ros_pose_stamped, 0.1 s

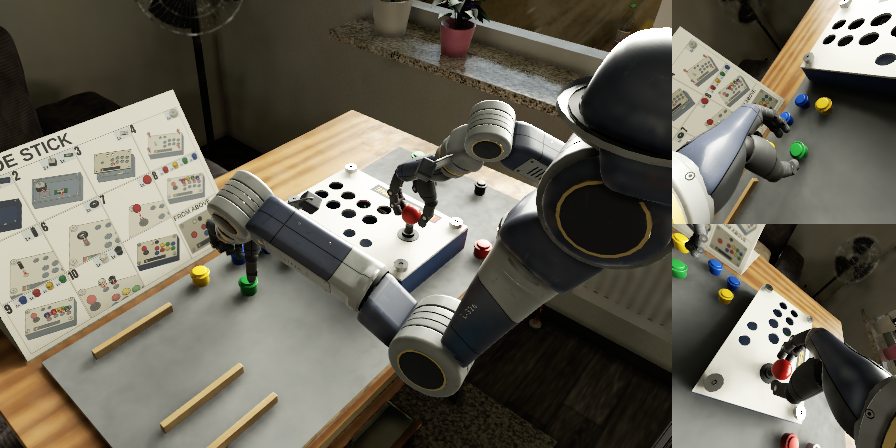R 402 -48 114, -1 0 -100, 99 -11 -1, 35, tips 15 22 124, 24 72 125, 6 73 125, -10 43 56, -22 42 51. L 544 215 76, 1 0 -100, -88 47 -1, 45, tips 15 -17 124, 24 -77 125, 7 -77 125, -10 -40 66, -22 -39 59. Base. Camera -35 630 715, 53 -58 -62, -73 -68 2
right_pose: {position: {x: 0.4022, y: -0.0478, z: 0.1135}, orientation: {x: -0.745, y: -0.667, z: 0.004, w: 0.002}}
right_gripper: {position: 0.0352}
right_thumb: {thumb_x: 0.0147, thumb_y: 0.0223, thumb_z: 0.1242}
right_index: {index_x: 0.0240, index_y: 0.0720, index_z: 0.1253}
right_middle: {middle_x: 0.0063, middle_y: 0.0730, middle_z: 0.1251}
right_ring: {ring_x: -0.0101, ring_y: 0.0430, ring_z: 0.0561}
right_little: {little_x: -0.0218, little_y: 0.0417, little_z: 0.0512}
left_pose: {position: {x: 0.5436, y: 0.2146, z: 0.0762}, orientation: {x: -0.513, y: 0.858, z: -0.002, w: 0.003}}
left_gripper: {position: 0.0452}
left_thumb: {thumb_x: 0.0152, thumb_y: -0.0167, thumb_z: 0.1243}
left_index: {index_x: 0.0241, index_y: -0.0772, index_z: 0.1254}
left_middle: {middle_x: 0.0066, middle_y: -0.0766, middle_z: 0.1250}
left_ring: {ring_x: -0.0098, ring_y: -0.0402, ring_z: 0.0660}
left_little: {little_x: -0.0215, little_y: -0.0393, little_z: 0.0594}
base: {forward: 0.0000, left: 0.0000, turn_left: 0.000}

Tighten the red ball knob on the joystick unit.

right_pose: {position: {x: 0.4035, y: -0.0479, z: 0.1142}, orientation: {x: -0.577, y: -0.817, z: 0.002, w: 0.001}}
right_gripper: {position: 0.0408}
right_thumb: {thumb_x: 0.0147, thumb_y: 0.0192, thumb_z: 0.1242}
right_index: {index_x: 0.0240, index_y: 0.0749, index_z: 0.1253}
right_middle: {middle_x: 0.0063, middle_y: 0.0750, middle_z: 0.1251}
right_ring: {ring_x: -0.0101, ring_y: 0.0405, ring_z: 0.0608}
right_little: {little_x: -0.0218, little_y: 0.0412, little_z: 0.0537}
left_pose: {position: {x: 0.5439, y: 0.2148, z: 0.0761}, orientation: {x: -0.513, y: 0.858, z: -0.002, w: 0.003}}
left_gripper: {position: 0.0451}
left_thumb: {thumb_x: 0.0153, thumb_y: -0.0166, thumb_z: 0.1243}
left_index: {index_x: 0.0241, index_y: -0.0773, index_z: 0.1254}
left_ring: {ring_x: -0.0099, ring_y: -0.0401, ring_z: 0.0657}
left_little: {little_x: -0.0213, little_y: -0.0392, little_z: 0.0588}
base: {forward: 0.0000, left: -0.0001, turn_left: 0.000}
